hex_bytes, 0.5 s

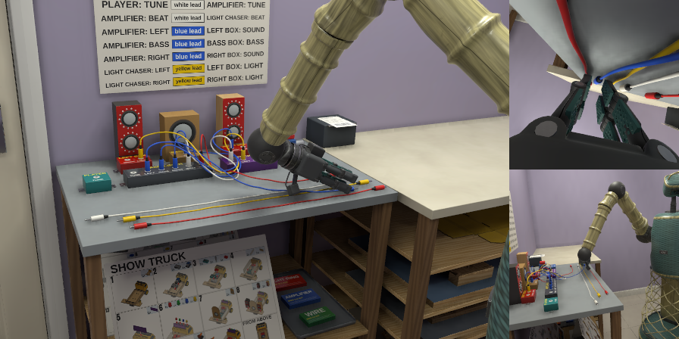R 234 471 1234, 86 45 26, -29 0 96, 21. Base. Camera 503, 1 34 94, 100 -3 0

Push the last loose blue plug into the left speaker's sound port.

8197FC816800800800FFF800800800
